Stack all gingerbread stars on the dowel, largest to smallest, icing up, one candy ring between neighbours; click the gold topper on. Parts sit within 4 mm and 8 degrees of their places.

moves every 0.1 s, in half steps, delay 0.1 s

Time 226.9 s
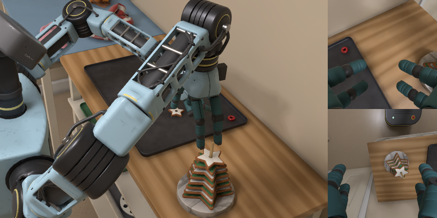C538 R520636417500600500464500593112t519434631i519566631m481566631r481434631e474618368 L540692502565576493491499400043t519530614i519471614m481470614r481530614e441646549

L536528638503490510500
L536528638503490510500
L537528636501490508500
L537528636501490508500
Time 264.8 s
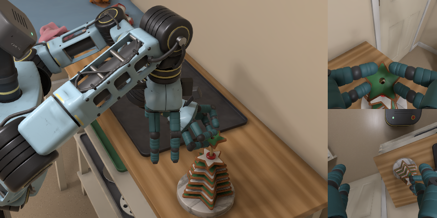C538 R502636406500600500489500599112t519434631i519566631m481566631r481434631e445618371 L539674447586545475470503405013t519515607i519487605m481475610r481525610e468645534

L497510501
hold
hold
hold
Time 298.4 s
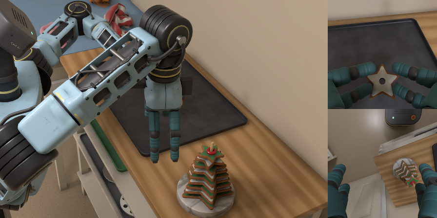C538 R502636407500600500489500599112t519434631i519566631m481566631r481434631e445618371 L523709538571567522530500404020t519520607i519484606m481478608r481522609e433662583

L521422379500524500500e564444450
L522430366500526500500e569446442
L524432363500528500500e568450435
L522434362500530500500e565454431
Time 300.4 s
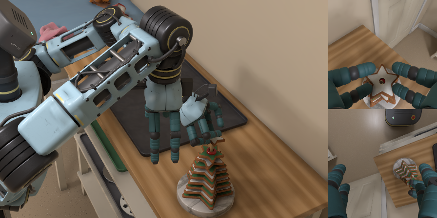C538 R502636406500600500489500599112t519434631i519566631m481566631r481434631e445618371 L540673447571567477470500405020t519520607i519484606m481478608r481522609e468641528

L499498502500500500500
hold
hold
L497498501
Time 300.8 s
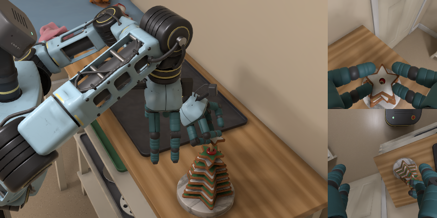C538 R502636406500600500489500599112t519434631i519566631m481566631r481434631e445618371 L540673447571567477470500405020t519520607i519484606m481478608r481522609e468641528

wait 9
L497504503
L497508503
L497512503
L497512501
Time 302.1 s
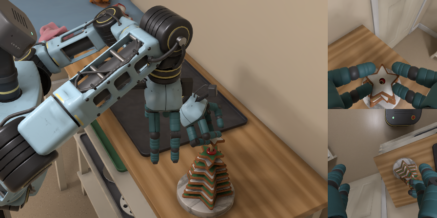C538 R502636406500600500489500599112t519434631i519566631m481566631r481434631e445618371 L540674446571567477470500405020t519520607i519484606m481478608r481522609e468642528

L497514501
L497514501
L497514503
L497514503
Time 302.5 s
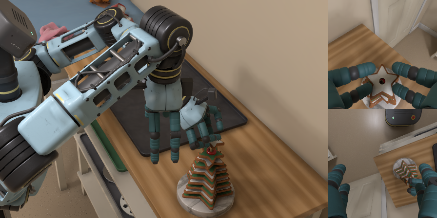C538 R502636406500600500489500599112t519434631i519566631m481566631r481434631e445618371 L540676446571567477470500405020t519520607i519484606m481478608r481522609e468642528

hold
hold
hold
hold
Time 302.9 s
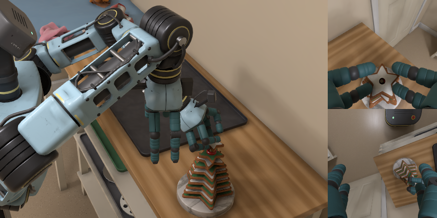C538 R502636406500600500489500599112t519434631i519566631m481566631r481434631e445618371 L540678447571567477470500405020t519520607i519484606m481478608r481522609e469643529

hold
hold
hold
L497498503
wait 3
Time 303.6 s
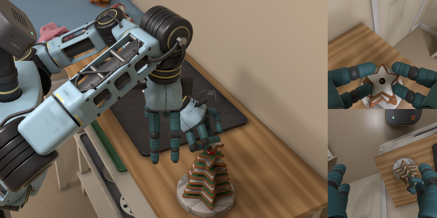C538 R502636406500600500489500599112t519434631i519566631m481566631r481434631e445618371 L540678447571567477470500405020t519520607i519484606m481478608r481522609e469643529

hold
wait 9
L497508503
L497516503
L497524503
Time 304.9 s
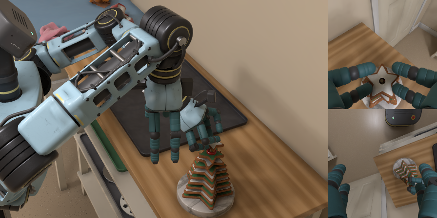C538 R502636406500600500489500599112t519434631i519566631m481566631r481434631e445618371 L540678447571567477470500405020t519520607i519484606m481478608r481522609e469643529

L497526501
L497520501
hold
hold
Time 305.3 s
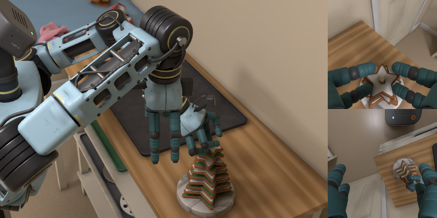C538 R502636406500600500489500599112t519434631i519566631m481566631r481434631e445618371 L540682447571567477470500405020t519520607i519484606m481478608r481522609e469644529

hold
hold
hold
hold
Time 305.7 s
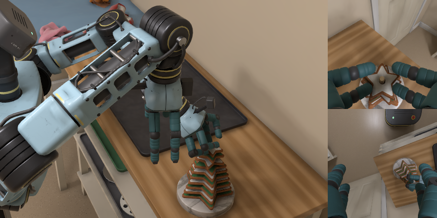C538 R502636406500600500489500599112t519434631i519566631m481566631r481434631e445618371 L540682447571567477470500405020t519520607i519484606m481478608r481522609e469645529

hold
hold
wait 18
L487478505
L471460512t500501500i500498501m500505498r500495498
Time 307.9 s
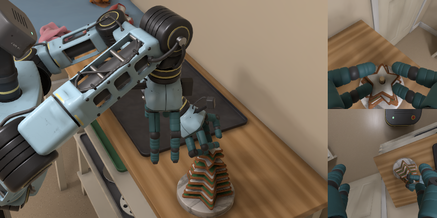C538 R502636406500600500489500599112t519434631i519566631m481566631r481434631e445618371 L540682447571567477470500405020t519520607i519484606m481478608r481522609e469645529

L438450529t500504502i500495503m500501500r500499500
L414456551500498500500t500506503i500491505m500494503r500506503
L417478583500496500500t500506503i500491504m500492504r500508504
L437498611500494500500
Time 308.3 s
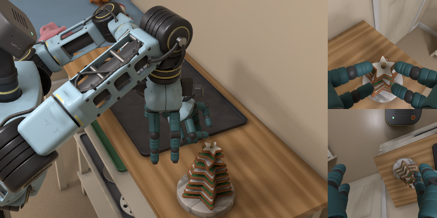C538 R502636406500600500489500599112t519434631i519566631m481566631r481434631e445618371 L531675451571567477470500405029t519524609i519478609m481478609r481522609e466641535

L461516631e453510615
L477526642501494503500e446520616
L486530645501492503500
L488532646501492503500
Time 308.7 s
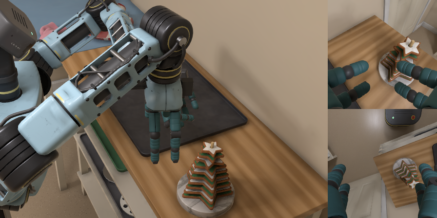C538 R502636407500600500489500599112t519434631i519566631m481566631r481434631e445618371 L525678471572566479472500404036t519526610i519474610m481474611r481526611e459641552

L490532647501492503500
L490532647501492503500
L490532645501492503500
L490532645502492501500e411552580
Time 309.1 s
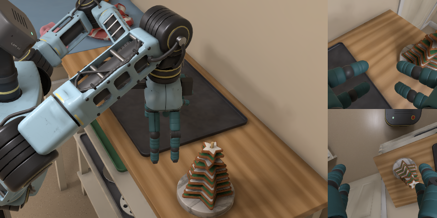C538 R502636407500600500489500599112t519434631i519566631m481566631r481434631e445618371 L523682494572567482476500403036t519526610i519474610m481474611r481526611e449648569

L492532646502492501500e406552572
L490532645500492500500e403554562
L490532645500492500500
L491532643500492500500
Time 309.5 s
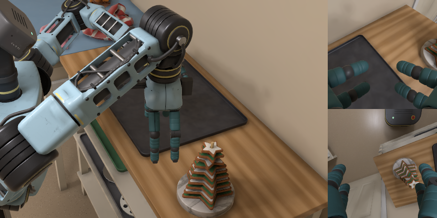C538 R502636407500600500489500599112t519434631i519566631m481566631r481434631e445618371 L522687517573566485480500402036t519526610i519474610m481474611r481526611e434657582

L491532643502490501500
L491530643502490501500
L491530643502490501500
L491530643500492500500
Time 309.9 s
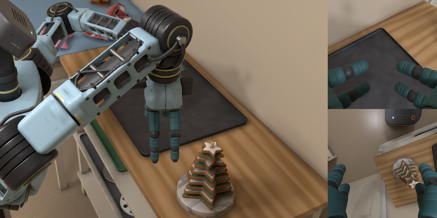C538 R502636407500600500489500599112t519434631i519566631m481566631r481434631e445618371 L521692540574567488484500401036t519526610i519474610m481474611r481526611e419666588

L491530643500492500500
L490530645500492500500
L491530643502492501500
L491530643502492501500
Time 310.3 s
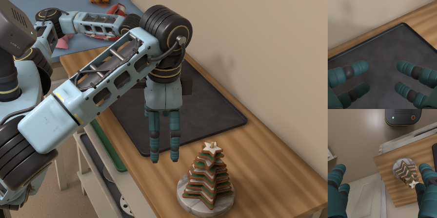C538 R502636407500600500489500599112t519434631i519566631m481566631r481434631e445618371 L520697563574567490488499401036t519526610i519474610m481474611r481526611e408672589

L491530643502492501500
L491530643500492500500
L490530645500492500500
L491528643501492498500
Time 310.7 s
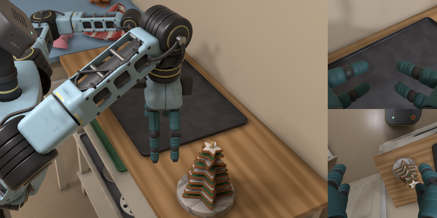C538 R502636407500600500489500599112t519434631i519566631m481566631r481434631e445618371 L519703586574567493491499400036t519526610i519474610m481474611r481526611e403674589

L491528643503492499500
L493528640503492499500
L492526624
L493520601502494501500
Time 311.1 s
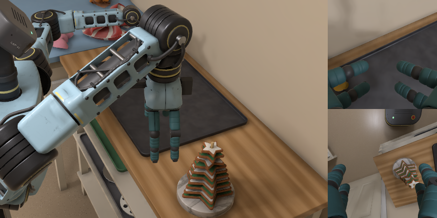C538 R502636407500600500489500599112t519434631i519566631m481566631r481434631e445618371 L518707608574567496495499400036t519526610i519474610m481474611r481526611e403674589

L495512565
hold
hold
hold
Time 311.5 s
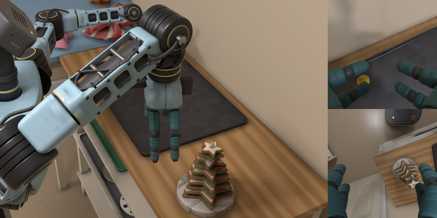C538 R502636407500600500489500599112t519434631i519566631m481566631r481434631e445618371 L518710619574567497497499400036t519526610i519474610m481474611r481526611e407673589

hold
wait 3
L500496496
hold
hold
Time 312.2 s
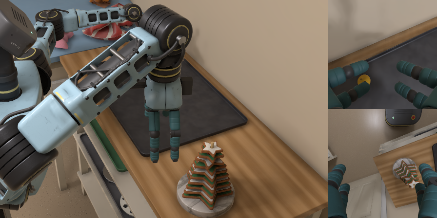C538 R502636407500600500489500599112t519434631i519566631m481566631r481434631e445618371 L518710619574567498497500400036t519526610i519474610m481474611r481526611e407673589

L500498496
hold
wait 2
L504498517
L512496535
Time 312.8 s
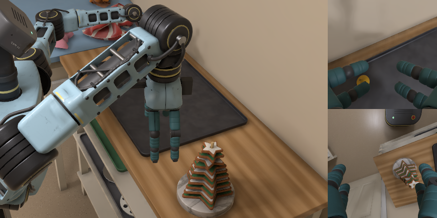C538 R502636407500600500489500599112t519434631i519566631m481566631r481434631e445618371 L518710619574567498497500400036t519526610i519474610m481474611r481526611e407673589

L518496551
L519498555
L513498542
hold
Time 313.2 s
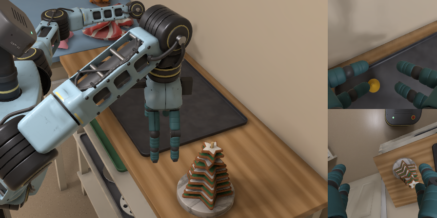C538 R502636407500600500489500599112t519434631i519566631m481566631r481434631e445618371 L520710625574567497497499400036t519526610i519474610m481474611r481526611e413672589

hold
hold
L500498500
hold
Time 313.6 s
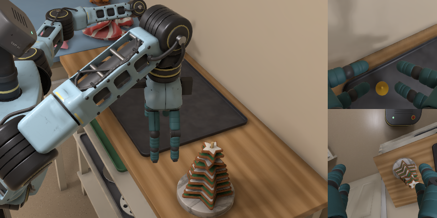C538 R502636407500600500489500599112t519434631i519566631m481566631r481434631e445618371 L521710628574567497497500400036t519526610i519474610m481474611r481526611e415672589

hold
hold
L497508497
L497518497
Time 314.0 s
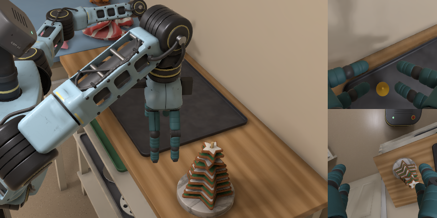C538 R502636407500600500489500599112t519434631i519566631m481566631r481434631e445618371 L522710629574567498497500400036t519526610i519474610m481474611r481526611e416672589

L497528497
L497532497
L497542497
L497548497
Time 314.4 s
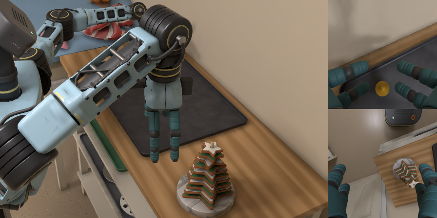C538 R502636407500600500489500599112t519434631i519566631m481566631r481434631e445618371 L522714628574567498497500400036t519526610i519474610m481474611r481526611e416672589

L498548499
L498542499
L498528499
hold
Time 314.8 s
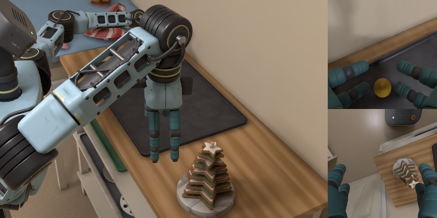C538 R502636407500600500489500599112t519434631i519566631m481566631r481434631e445618371 L522721628574567497497500400036t519526610i519474610m481474611r481526611e416674589

hold
L497500497
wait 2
L499498497t500496499i500504499m500503498r500497498
L501496498
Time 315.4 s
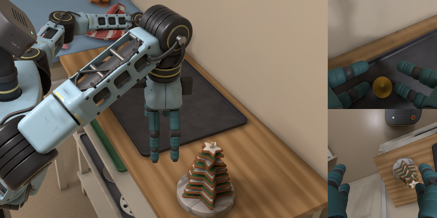C538 R502636407500600500489500599112t519434631i519566631m481566631r481434631e445618371 L521723628574567498497500400036t519526610i519474610m481474611r481526611e417674589

hold
Lt500494499i500506499m500504499r500496499
Lm500505500r500495500
Lt500495500i500505500m500505500r500495500
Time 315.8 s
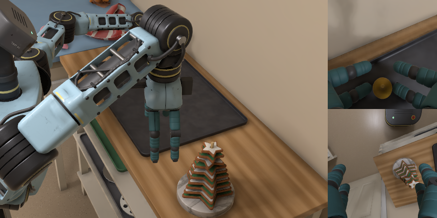C538 R502636407500600500489500599112t519434631i519566631m481566631r481434631e445618371 L522723628574567498497500400025t519520609i519479609m481477609r481523609e417674589

L499498497t500495500i500505500m500505500r500495500
Lt500495500i500505500m500505500r500495500
Lt500495500i500505500m500505500r500495500
Lt500495500i500505500m500505500r500495500
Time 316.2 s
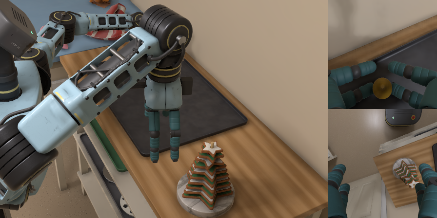C538 R502636407500600500489500599112t519434631i519566631m481566631r481434631e445618371 L522723628574567498497500400013t519514609i519485609m481483609r481517609e417674589

Li500505500m500503500r500495500
Lt500500499i500501499m500502499r500498499
Lt500499498i500502497m500504497r500496497
Lt500498497i500504496m500506495r500494495
hold
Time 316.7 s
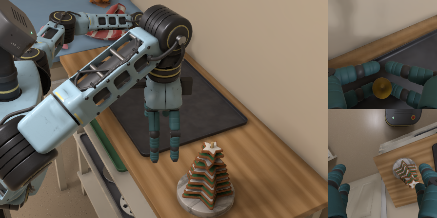C538 R502636407500600500489500599112t519434631i519566631m481566631r481434631e445618371 L522723628574567498497500400005t519511608i519489608m481485609r481514609e417674589

Li500502498
L498496499
L498480499
L500458496
L501436472501502498500
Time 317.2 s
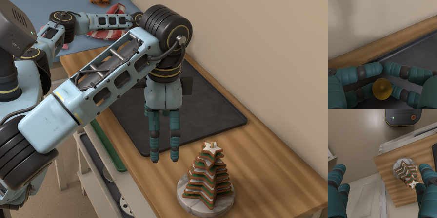C538 R502636407500600500489500599112t519434631i519566631m481566631r481434631e445618371 L522723628574567498497500400000t519509606i519492605m481486608r481514608e417674589

L505424441
L508430406500504500500
L512440380500506500500
L514452365500506500500
